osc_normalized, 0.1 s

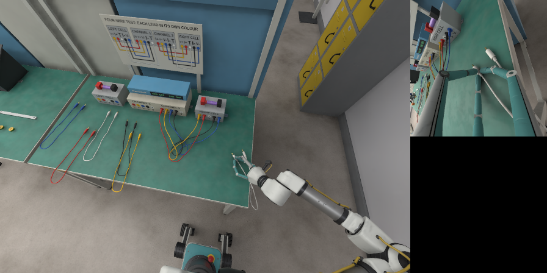R 594 -92 13, 62 52 -59, -45 -38 -81, 8, tips 0 -9 199, 11 4 199, -10 4 199. Base. Camera 232 4 888, 47 10 -88, 20 -98 -1

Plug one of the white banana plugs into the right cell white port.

[-0.001, 0.002, 0.026, 0.000, 0.000, 0.000, 1.00, 0.000, 0.000, 0.000, 0.000, 0.000, 0.000, 0.000, 0.000, 0.000, 0.000, 0.000, 0.000]
